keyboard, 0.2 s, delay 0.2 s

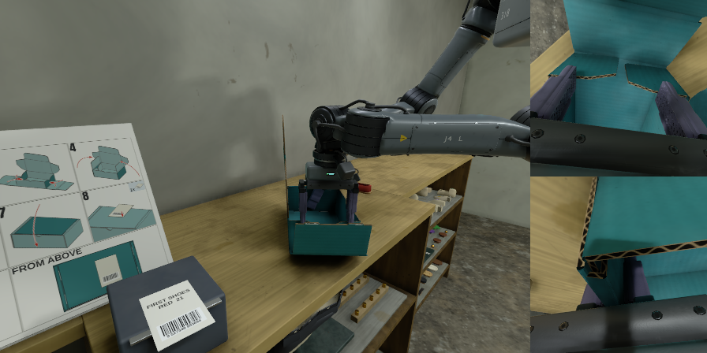R 143 319 796, -37 93 6, -6 4 -100, 16. L 135 255 553, 0 100 1, -100 0 7, 94. Base. Camera 349, 0 28 96, 100 1 0

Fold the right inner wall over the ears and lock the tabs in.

R> f3 s1 z15
